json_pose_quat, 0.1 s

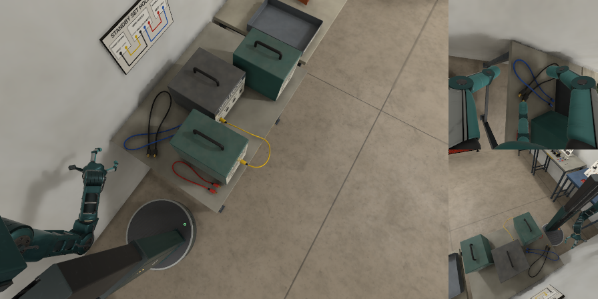R 350 -203 1024, 60 -37 -71, -16 -92 35, 91, tips 0 -54 153, 47 27 153, -47 27 153. Base. Camera -273 -501 2102, 23 -17 -96, -66 -75 -3
{"arm": {"position": [0.350, -0.203, 1.024], "rotation": [0.196, 0.925, -0.016, 0.326], "gripper": 0.091, "thumb": [0.000, -0.054, 0.153], "index": [0.047, 0.027, 0.153], "middle": [-0.047, 0.027, 0.153]}, "base": [0.000, 0.000, 0.000]}

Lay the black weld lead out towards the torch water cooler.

{"arm": {"gripper": 0.092}, "base": [0.011, 0.000, -0.016]}
